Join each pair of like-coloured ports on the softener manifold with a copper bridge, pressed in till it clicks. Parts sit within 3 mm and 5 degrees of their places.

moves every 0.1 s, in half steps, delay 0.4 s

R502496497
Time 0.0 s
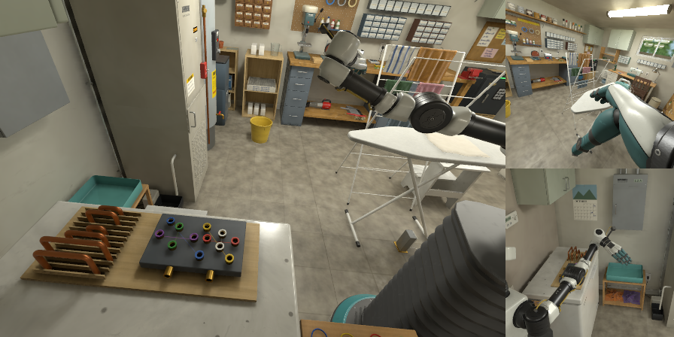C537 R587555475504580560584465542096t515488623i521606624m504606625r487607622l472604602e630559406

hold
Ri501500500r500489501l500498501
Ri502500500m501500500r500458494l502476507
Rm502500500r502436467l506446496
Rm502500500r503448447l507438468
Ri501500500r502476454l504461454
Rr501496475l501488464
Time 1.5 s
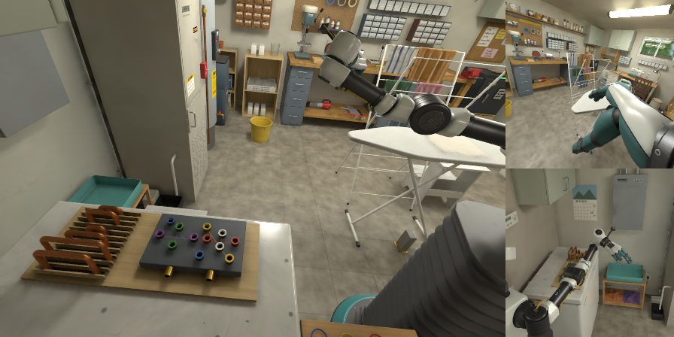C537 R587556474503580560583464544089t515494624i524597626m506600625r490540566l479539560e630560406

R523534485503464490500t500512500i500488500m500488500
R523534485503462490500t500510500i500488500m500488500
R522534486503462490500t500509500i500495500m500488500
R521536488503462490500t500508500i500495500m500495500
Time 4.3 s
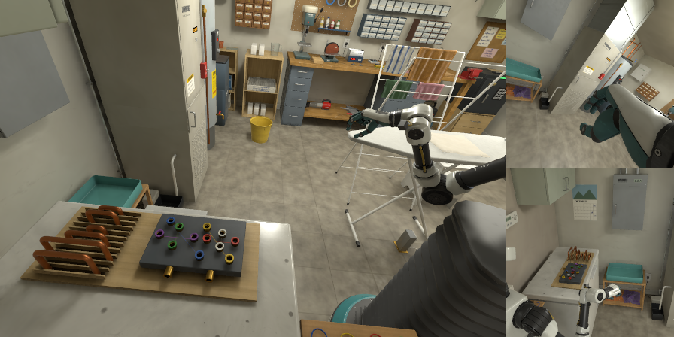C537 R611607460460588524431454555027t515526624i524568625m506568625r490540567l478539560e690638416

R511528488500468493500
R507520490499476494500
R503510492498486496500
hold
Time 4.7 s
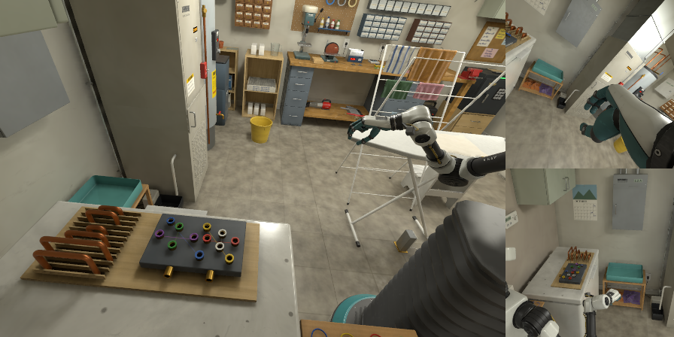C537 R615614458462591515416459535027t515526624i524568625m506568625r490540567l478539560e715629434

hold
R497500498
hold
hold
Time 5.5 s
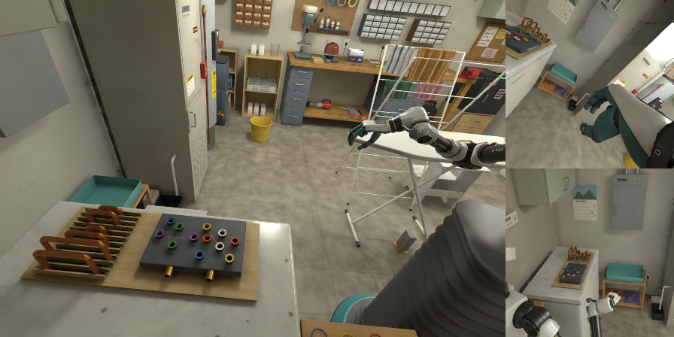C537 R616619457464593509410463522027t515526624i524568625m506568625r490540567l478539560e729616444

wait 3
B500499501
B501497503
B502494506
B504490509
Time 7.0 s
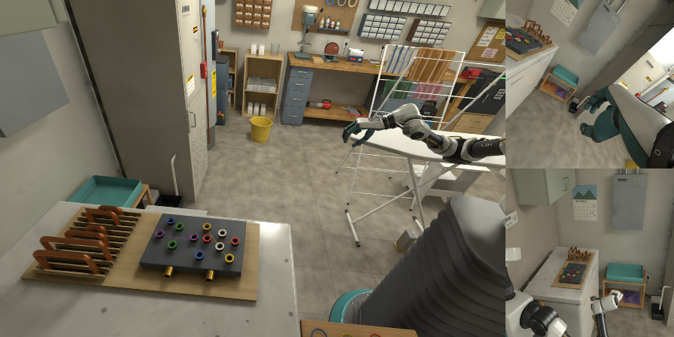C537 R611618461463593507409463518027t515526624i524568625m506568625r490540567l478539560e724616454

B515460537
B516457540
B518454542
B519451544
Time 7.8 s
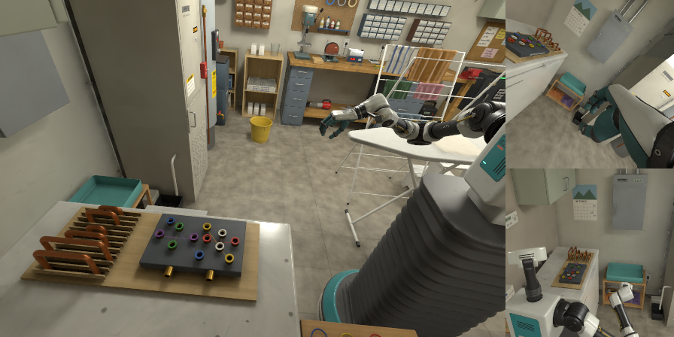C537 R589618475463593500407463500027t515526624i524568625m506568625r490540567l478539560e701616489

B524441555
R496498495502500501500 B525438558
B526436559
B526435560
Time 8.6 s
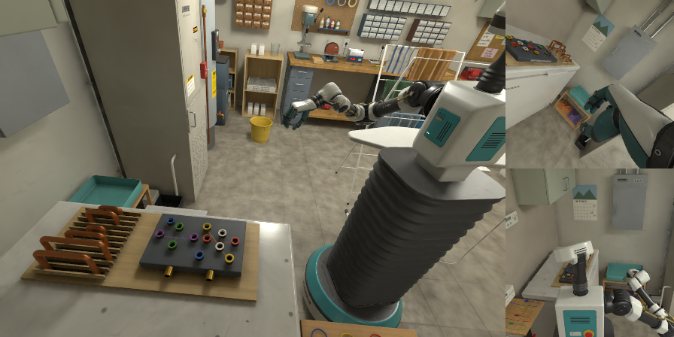C537 R549618487464593489412462472027t515526624i524568625m506568625r490540567l478539560e651617534

B529430565
B529430566
B529429567
B529429566
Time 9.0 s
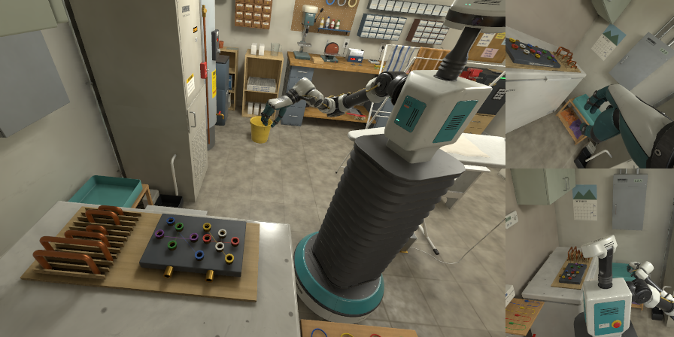C537 R524618488466593483418462456027t515526624i524568625m506568625r490540567l478539560e616617553

B530429566
B530429566
B529430566
B529429567
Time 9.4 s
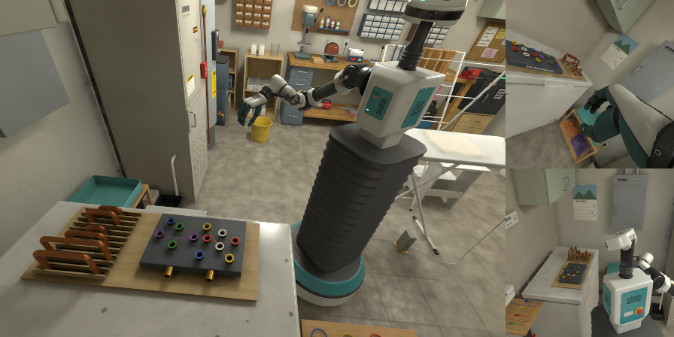C537 R498618485470593477428462442027t515526624i524568625m506568625r490540567l478539560e576617566

B529430565
B528431564
B528432563
B527433563
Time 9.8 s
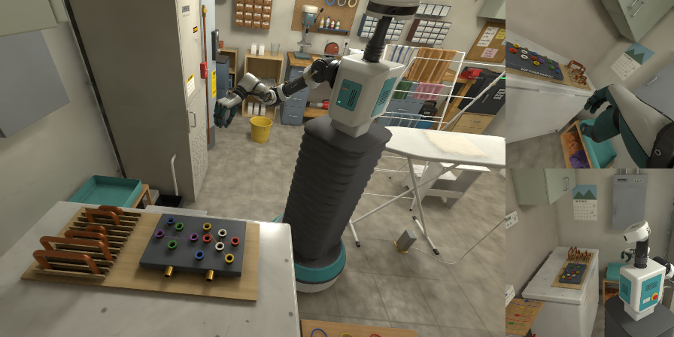C537 R473618477475593471440462429027t515526624i524568625m506568625r490540567l478539560e535617571

B527434562
B526436560
B526438558
B524440556
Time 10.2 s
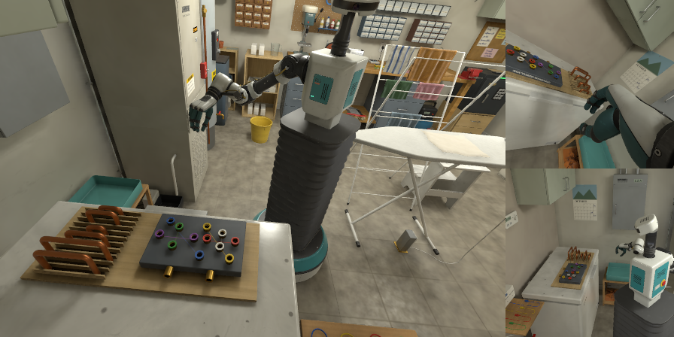C537 R448618463482593467456462418027t515526624i524568625m506568625r490540567l478539560e485617566

B523442554
B523443553
B522445551
B521448548
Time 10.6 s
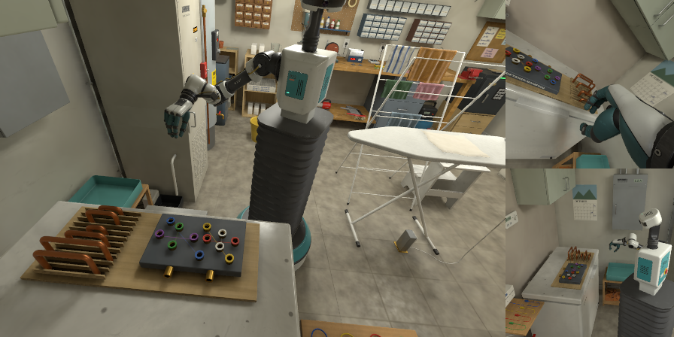C537 R432618449487593465469462413027t515526624i524568625m506568625r490540567l478539560e457617559

B519451545
B518453544
B517456541
B516459538
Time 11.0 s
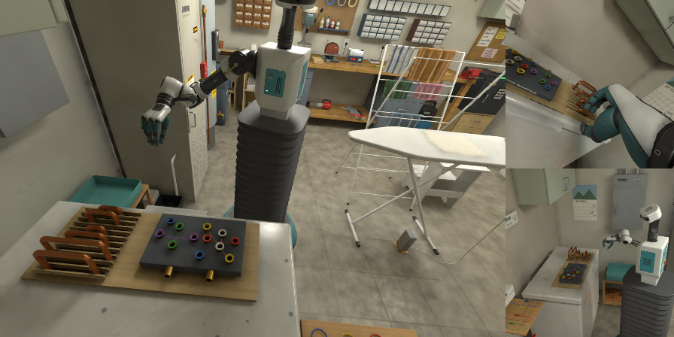C537 R419618433493593463483462409027t515526624i524568625m506568625r490540567l478539560e426617545

B515461536
B513465533
B512468529
B511471526
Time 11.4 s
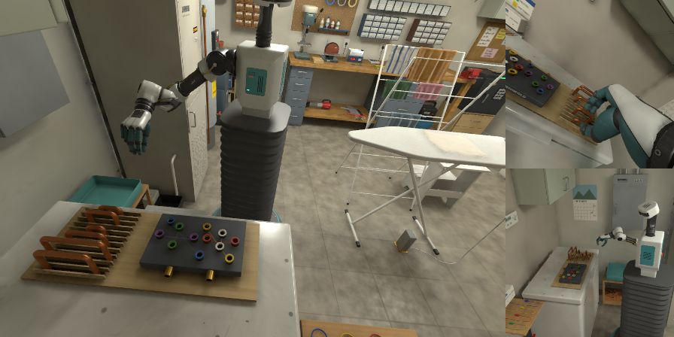C537 R409618419497593462494462408027t515526624i524568625m506568625r490540567l478539560e403617531

B509475523
B508478521
B507481518
B506484514
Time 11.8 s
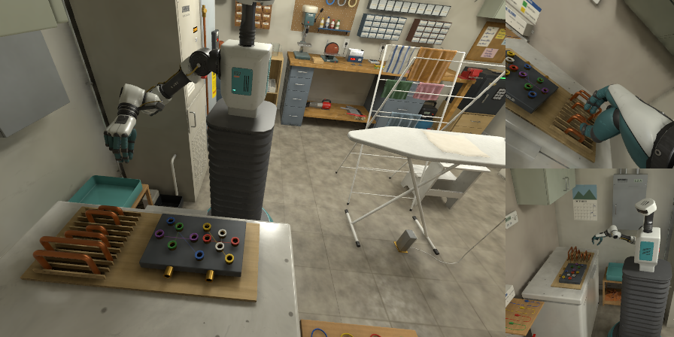C537 R403618407501593462503462407027t515526624i524568625m506568625r490540567l478539560e386617518

B504488510
B503492508
B502496505
hold
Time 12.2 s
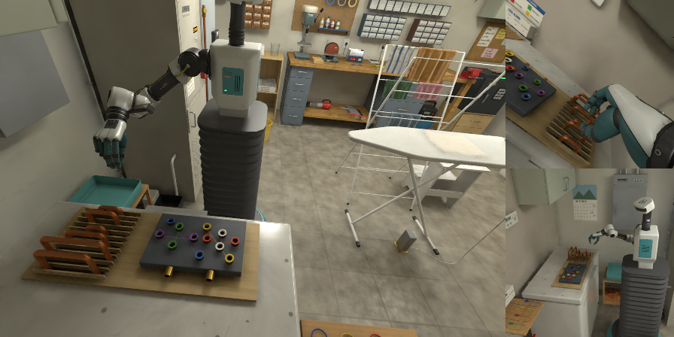C537 R400618399503593462509462408027t515526624i524568625m506568625r490540567l478539560e376617509

hold
hold
hold
hold
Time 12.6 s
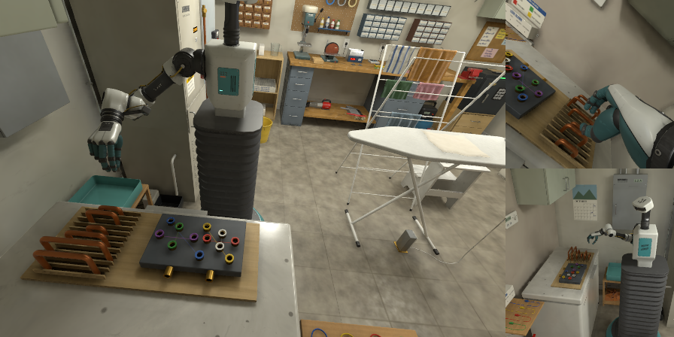C537 R399618396504593463511462408027t515526624i524568625m506568625r490540567l478539560e373617505

R491504496496506499500
R477512494490512500500
R461522492486518500500
R453530491481522499500
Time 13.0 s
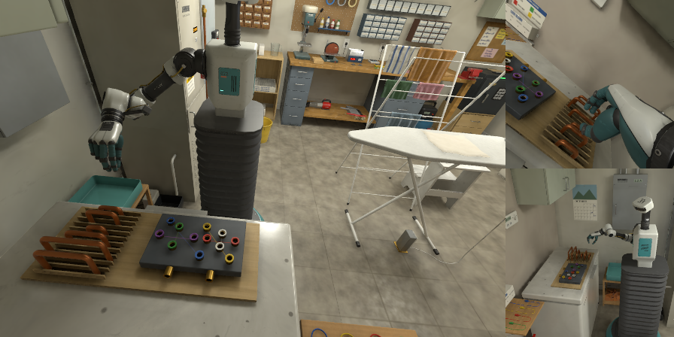C537 R400618396504593462511462408027t515526624i524568625m506568625r490540567l478539560e372617505

R455546490481520499500
R467564494486516500500
R483580496
R497586498497504500500
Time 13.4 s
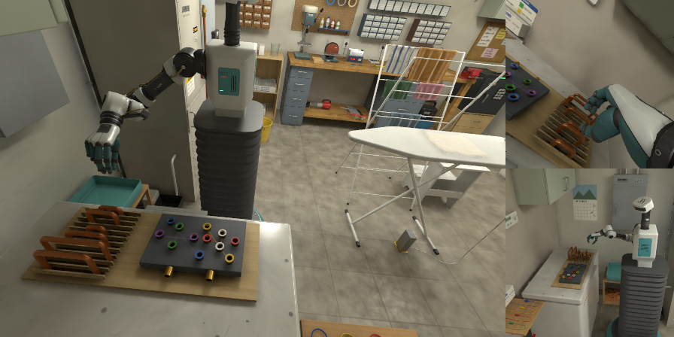C537 R394621394501590456503456410027t515526624i524568625m506568625r490540567l478539560e371616511

R502588497
R503582500
R503564500
R502544501
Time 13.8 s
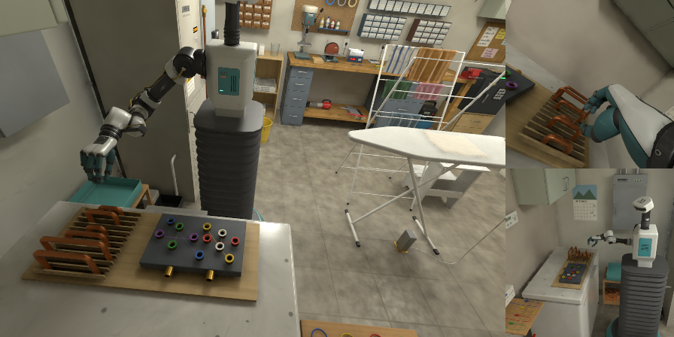C537 R387632393498586449495449414027t515526624i524568625m506568625r490540567l478539560e378624515

R501520498
hold
R503498500
hold
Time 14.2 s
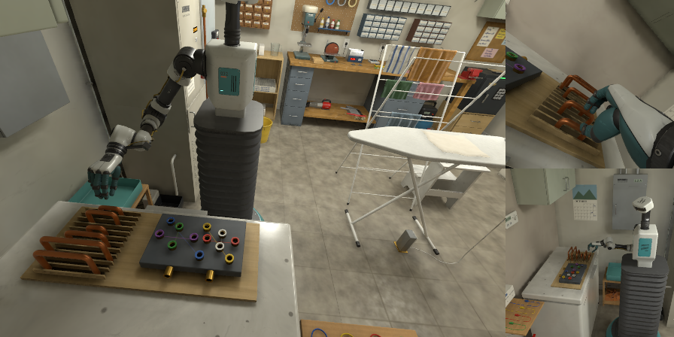C537 R388649393497586449495449414027t515526624i524568625m506568625r490540567l478539560e391634517

hold
hold
hold
R502496501
hold
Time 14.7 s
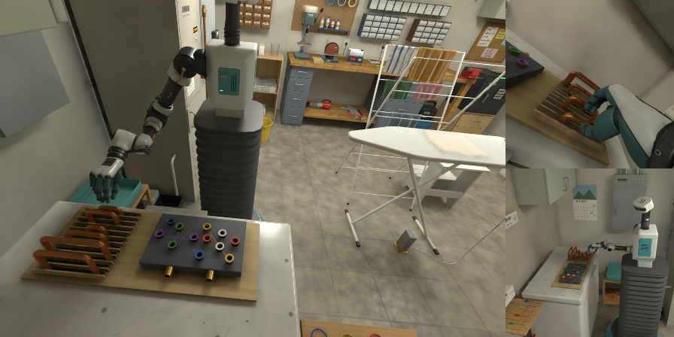C537 R387651393497586449495449414027t515526624i524568625m506568625r490540567l478539560e392635517

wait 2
R500514493
R500530486499500502500
R500536483
R500528483
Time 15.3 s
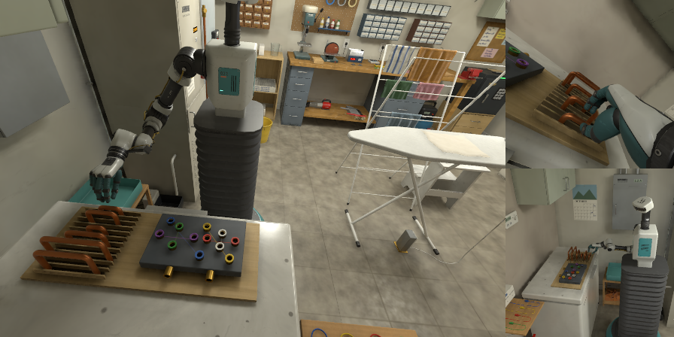C537 R387651393497586449495449414027t515526624i524568625m506568625r490540567l478539560e392634518

R501516488
hold
hold
hold
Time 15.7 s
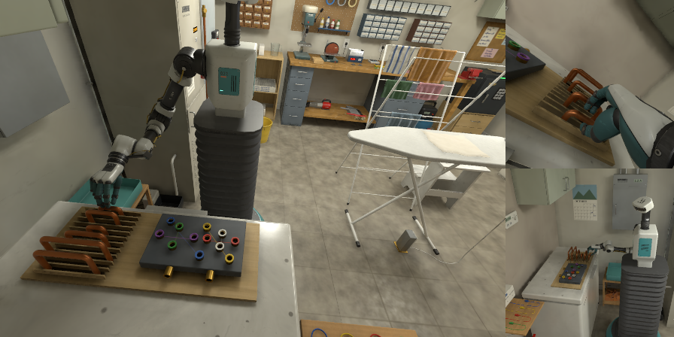C537 R387657391497586448495448415027t515526624i524568625m506568625r490540567l478539560e396637516

hold
Rt500505500i500496500m500495500
hold
Rt500505500i500496500m500495500
Rt500504500i500496500m500495500
Rt500504500i500496500m500495500
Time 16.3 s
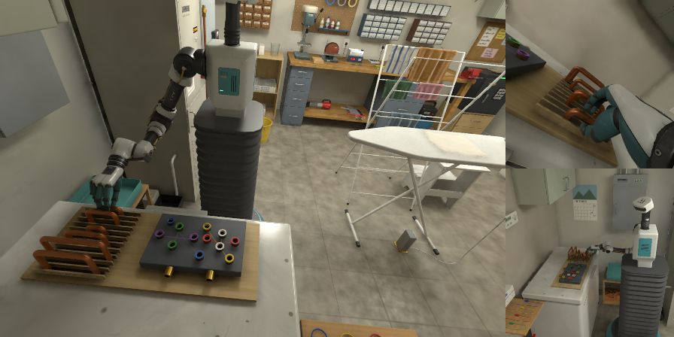C537 R387658390497585448495448415026t515526624i524567625m506567625r490540567l478539560e397638514

Rt500504500i500496500m500495500
Rt500499500i500496500m500499500
Rt500499500i500495500
Rt500506498i500499499m500496498r500500499l500500499
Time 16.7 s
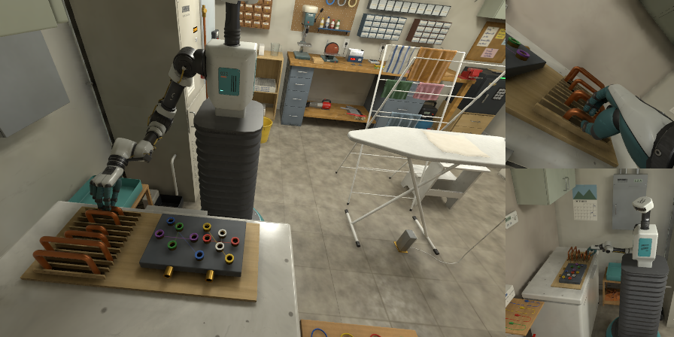C537 R387658390497585448495448415014t515532624i524562625m506560626r490540567l478539560e397638514

Rt501515496i499496498m500492497r500500497l500500497
Rt502523492i498492497m500489495l501500497
Rt502524491i498490496m499489494r500500497
R502488501m499488494r500500497l501501497
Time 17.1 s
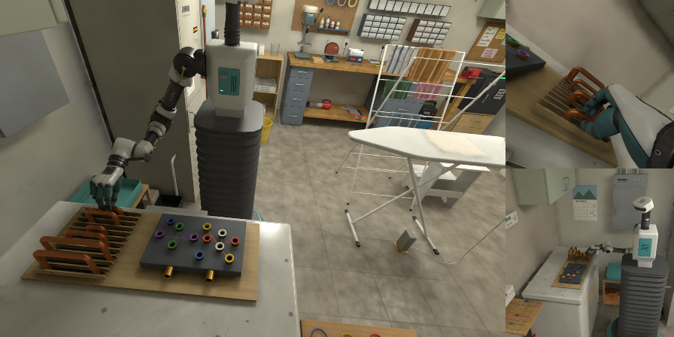C537 R387658390497585448495448415013t515531625i524559626m506560626r490540567l478539560e397638514

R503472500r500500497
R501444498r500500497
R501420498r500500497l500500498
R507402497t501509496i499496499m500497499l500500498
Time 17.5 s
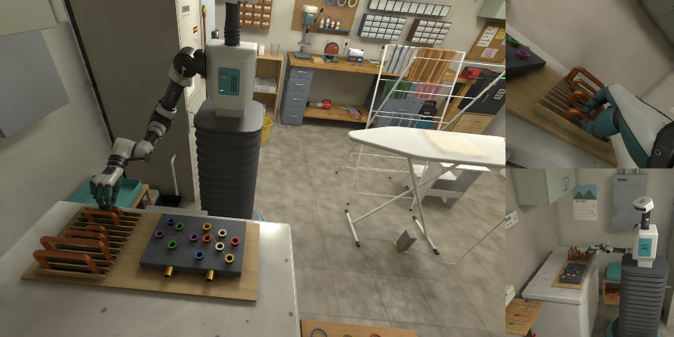C537 R387658390497586448495448415009t515534624i523559625m506558625r490540563l479539557e397638514

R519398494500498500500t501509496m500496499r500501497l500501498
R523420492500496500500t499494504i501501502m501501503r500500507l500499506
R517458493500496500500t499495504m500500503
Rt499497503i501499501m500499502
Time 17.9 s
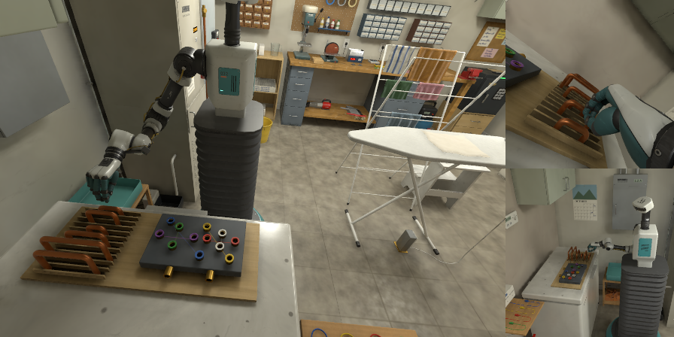C537 R387645390497585448495448415000t516546621i523554623m506551622r490540559l479540554e390634513

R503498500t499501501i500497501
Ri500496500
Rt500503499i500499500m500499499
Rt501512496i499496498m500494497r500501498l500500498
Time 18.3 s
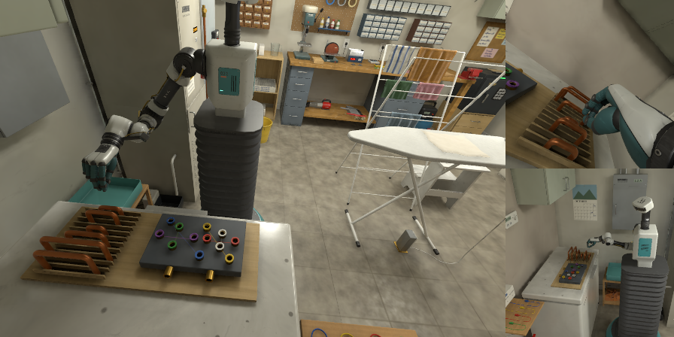C537 R390635388498586448497448415000t515541624i524555625m506552625r490540565l479539559e388632510

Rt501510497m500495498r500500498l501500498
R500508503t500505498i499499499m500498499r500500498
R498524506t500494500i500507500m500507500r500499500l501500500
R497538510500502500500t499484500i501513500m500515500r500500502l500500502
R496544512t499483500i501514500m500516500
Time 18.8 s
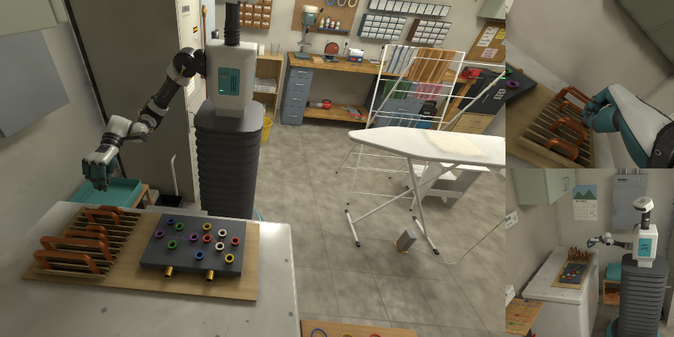C537 R390635388498585448497448415000t515543624i524553625m506551625r490540566l478539559e387632510

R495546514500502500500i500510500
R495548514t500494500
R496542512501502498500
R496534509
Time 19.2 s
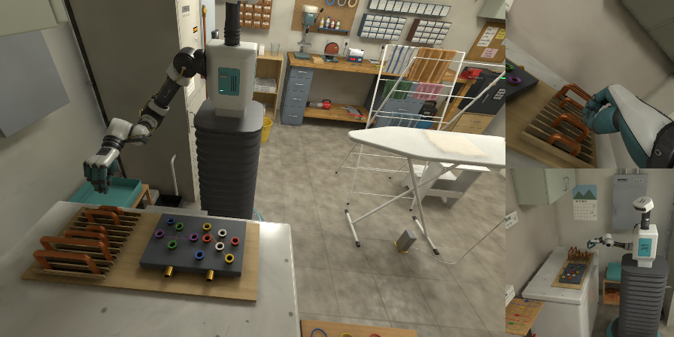C537 R389639389498585448496448415003t515539624i524558625m507557625r490540565l479539558e388633512

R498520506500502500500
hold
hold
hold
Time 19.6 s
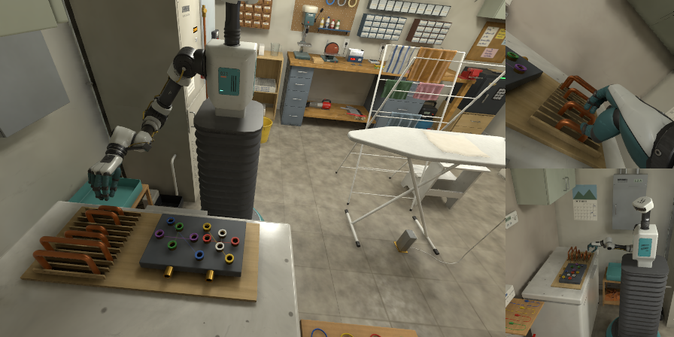C537 R388649392497586448495448415027t515526624i524568625m507568625r490540566l479539560e391634517

hold
R502514494
R502530487502500501500
R501536481
R501528481
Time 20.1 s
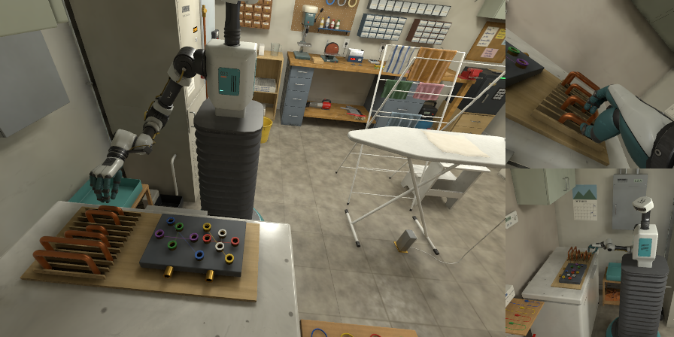C537 R387651393497586448494448415027t515526624i524568625m507568625r490540566l479539560e392635517

R501518488
hold
hold
hold
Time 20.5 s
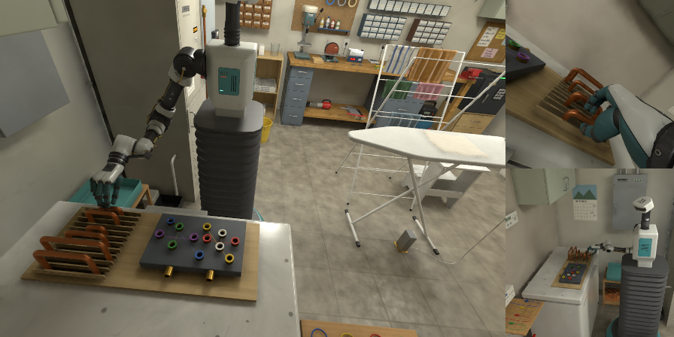C537 R387657391497586449495449414027t515526624i524568625m507568625r490540566l479539560e396637515

hold
Rt500505500i500497500m500495500
hold
Ri500497500
Rt500504500i500496500m500495500
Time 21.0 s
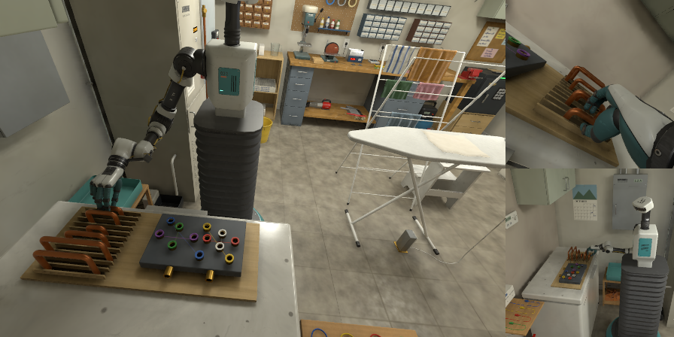C537 R387659390497586449495449414027t515526624i524568625m507568625r490540566l479539560e398638514

Rt500503500m500495500
Rt500504500i500496500m500495500
Rt500504500i500496500m499500500
Rt500499500
Ri500496501
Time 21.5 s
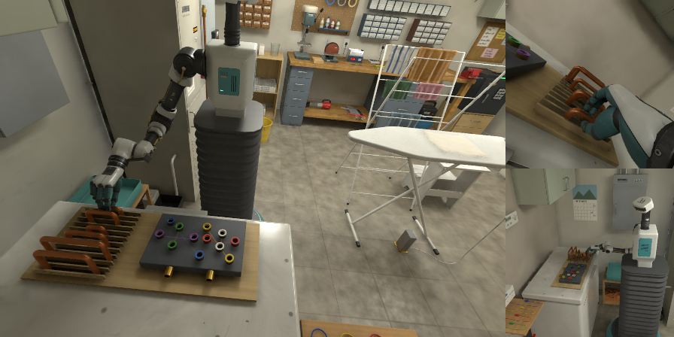C537 R387659390497586449495449414017t515531624i524564625m507563625r490540566l479539560e398638514

Rt501508498i499497499m500494498r500500499l500500499
Rt502518494i499494497m500491496r500500497l500500497
Rt503524491i498491495m500488495l501500497
Ri498490496r500500497
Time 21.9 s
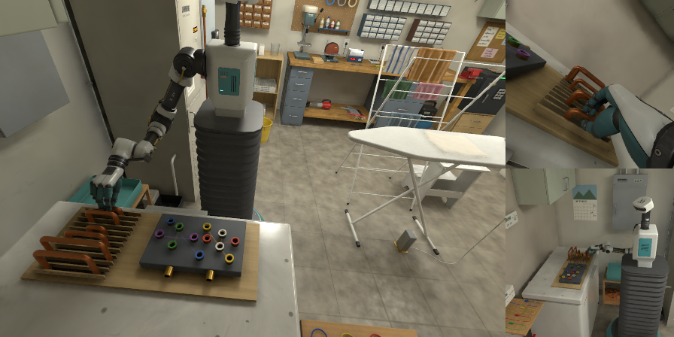C537 R387658390497586449495449414013t515533625i524561625m506561626r490540566l479539560e398638514

Rt502521492r500500497l501501497
hold
Rr500500497
Rr500500497l500500498
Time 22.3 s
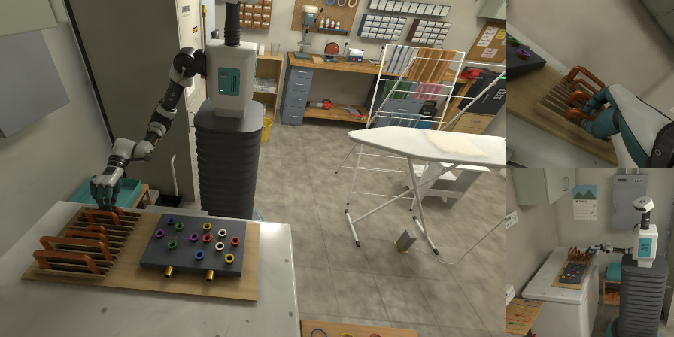C537 R387659390497586449495449414010t515535624i524560625m506559625r490540564l479539557e398638514

R502494501
R502480501r500501497l500500498
R502458501
R503430500
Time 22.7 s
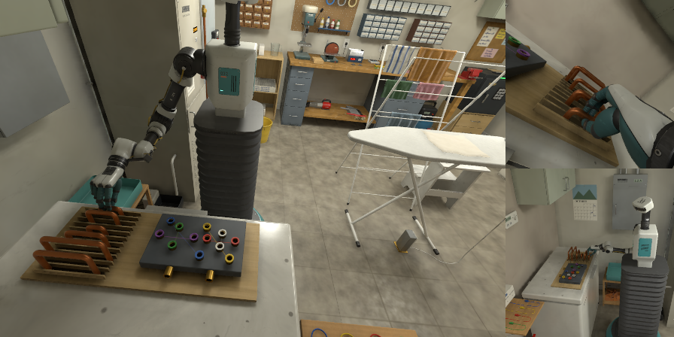C537 R387659390497586449495449414010t515535624i523560625m506559625r491540560l479540554e398638514

R504408498t501521492i499491497r499501499l500501499
R513400495500498500500
R523402492500494500500
R531432488500482500500r500501499l500501499
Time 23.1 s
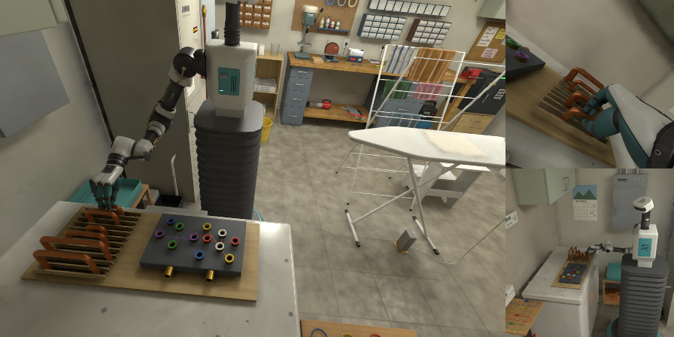C537 R387655390497586449495449414010t515535624i523560625m506559625r491541558l479540552e396637514

R535466486500470500500
R542490483500460500500
R548496480499458502500
R553496477499458502500
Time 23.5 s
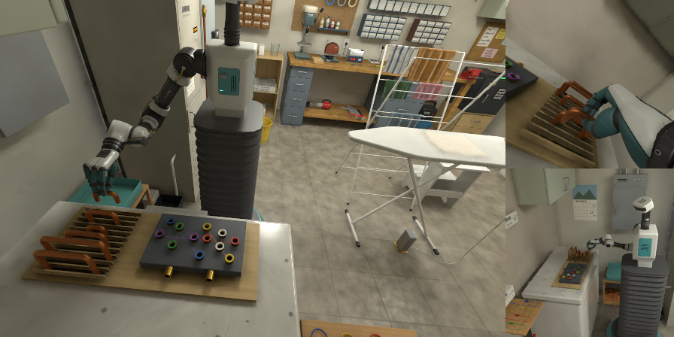C537 R390636389498586449497449414010t515535624i524560625m506559625r490542557l479541552e387631509

R556498476500458500500
R557496475500458500500
R556496476500458500500
R556496476498460499500m499488494r500501500
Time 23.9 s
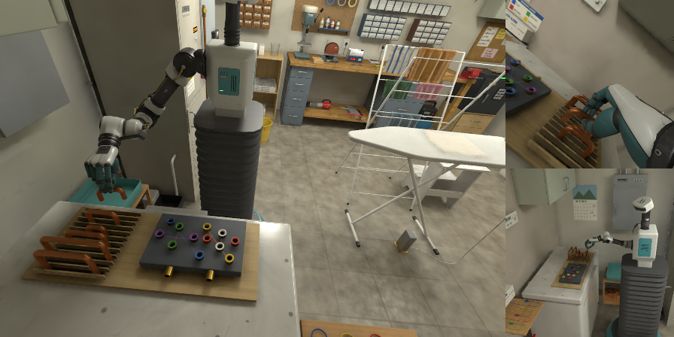C537 R398634385510586450519449416010t515535624i524560625m506559625r490542556l478542551e385629504

R556496476500458500500
R556496476500458500500
R556494476500458500500
R556496476500460500500
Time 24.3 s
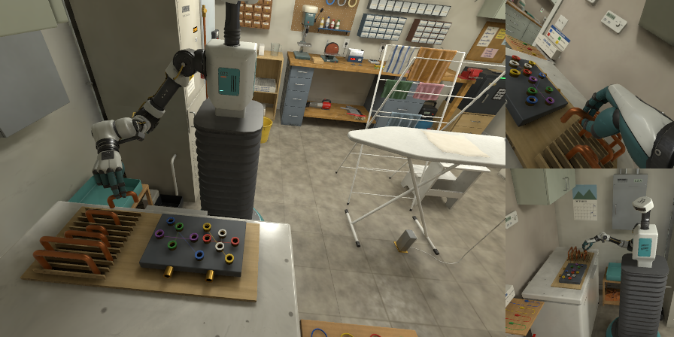C537 R408634381522586454539449423010t515535624i524560625m506559625r490542556l478542551e387630497

R556496476500460500500
R556496476500460500500
R556496476500458500500
R556496476500458500500
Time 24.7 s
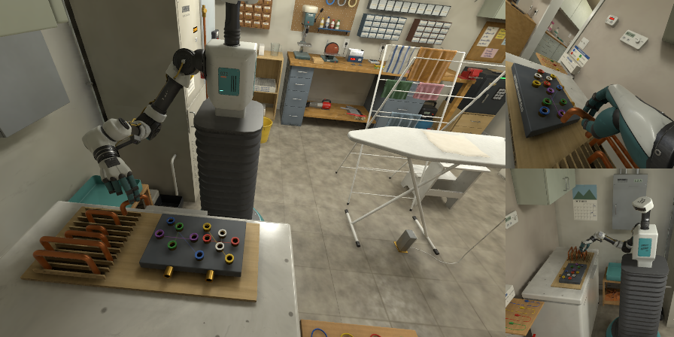C537 R419634376534586462559449437010t515535624i524560625m506559625r490543556l478542551e393631483

R556496476500460500500
R558494477499460502500
R556494476499460502500
R551496480499458502500
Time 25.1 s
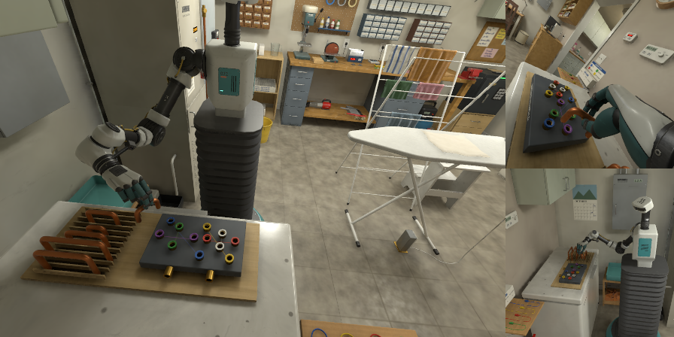C537 R431634371544586474575449459010t515535624i524560625m506559625r490543556l478542551e405627464

R544502483500460500500
R540522485500470500500
R535544488500482500500i499492498
R523554495
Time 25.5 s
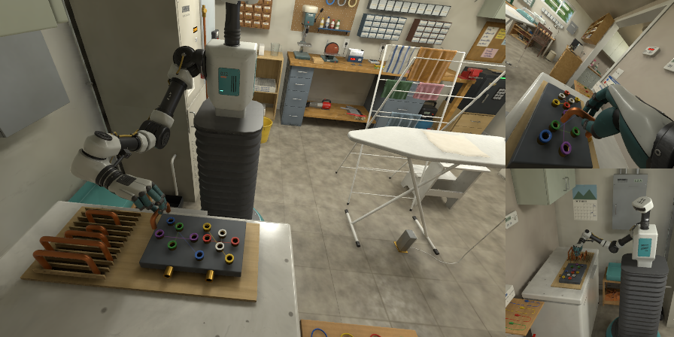C537 R442634367549586487584449481010t515535624i524560625m506559625r490543556l478542551e415618449

R510546500499498502500
R502528504
hold
hold
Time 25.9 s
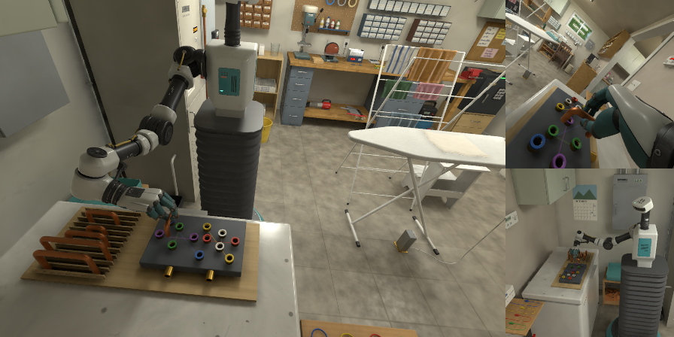C537 R449639364552586496586448496010t515535624i524560625m506559625r490543556l478542551e420609441

R502496501
hold
hold
hold
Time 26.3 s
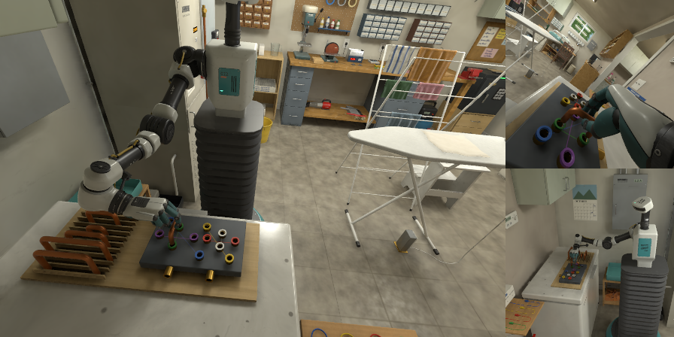C537 R450645364551586496586449497010t515535624i524560625m506559625r490543556l478542551e422607440

hold
hold
R502496504
R503494507
hold
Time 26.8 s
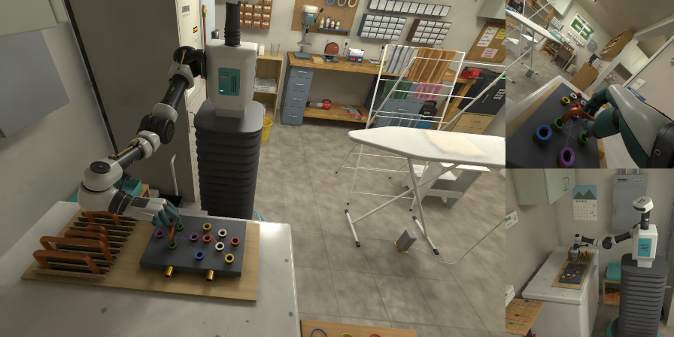C537 R450645363551586496586449497010t515535624i524560625m506559625r490543556l478542551e422607439

hold
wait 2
R500502503500498500500
R502506504501496498500
R502508504
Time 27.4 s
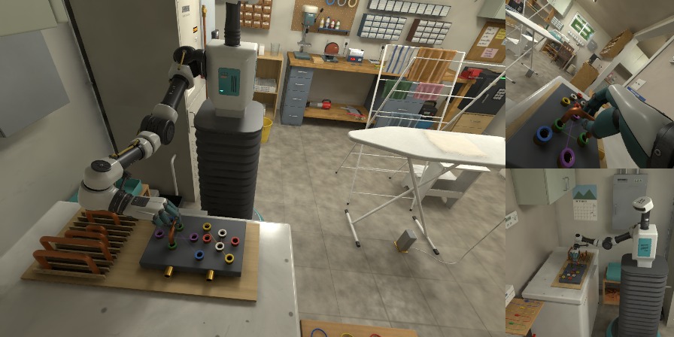C537 R450645364551586496586449497010t515535624i524560625m506559625r490543556l478542551e421608440

R502506504
R500508503
R502508504
R503506502
R502508504
